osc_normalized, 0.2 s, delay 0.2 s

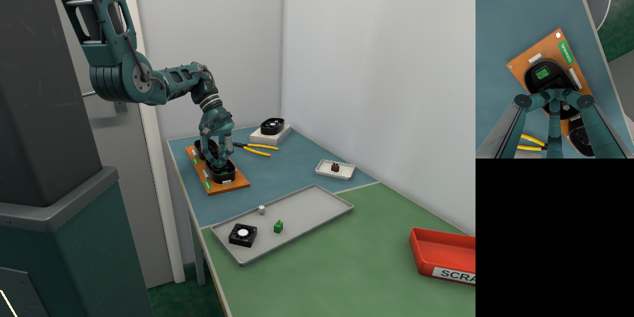R 361 -105 854, 0 0 -100, 45 89 0, 0, tips 0 -8 153, 7 4 153, -8 5 153. Base. Camera -333 -347 1210, 87 23 -43, 24 -97 -4

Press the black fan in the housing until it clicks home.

[-0.001, 0.002, -0.034, 0.000, 0.000, 0.000, 0.98, 0.000, 0.070, -0.044, -0.090, -0.051, -0.064, 0.091, -0.052, -0.063, 0.000, 0.000, 0.000]
